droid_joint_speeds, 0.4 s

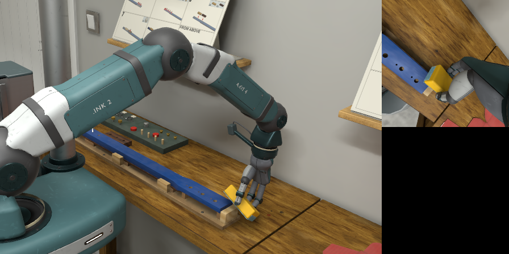R joints -81 58 69 58 -11, 137 552 925, 2 -67 -74, -4 74 -67, 43, tips 12 19 124, 21 76 125, 4 78 125. Torso joints 709. Base. Camera 722 -249 1547, -64 66 -39, 70 71 5

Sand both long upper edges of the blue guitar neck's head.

[-0.01, -0.10, 0.04, -0.02, 0.02, 0.71, -0.004, 0.000, 0.000, 0.000, 0.000, 0.000, 0.000, 0.000, 0.000, 0.001, 0.000, 0.000, -0.002]
